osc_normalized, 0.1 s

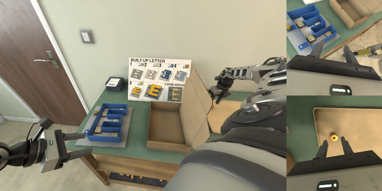R 210 -735 52, 0 0 -100, -54 -84 0, 43. L 394 -10 138, 1 -77 -64, -100 0 0, 64. Base. Head -39 39. Camera 106 -54 526, 60 -49 -63, -63 -77 0

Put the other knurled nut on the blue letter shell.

[0.004, -0.002, -0.054, 0.001, 0.001, 0.015, 0.23, 0.000, 0.000, 0.000, 0.000, 0.000, 0.000, -0.17, 0.000, 0.000, 0.000, 0.000, 0.000]
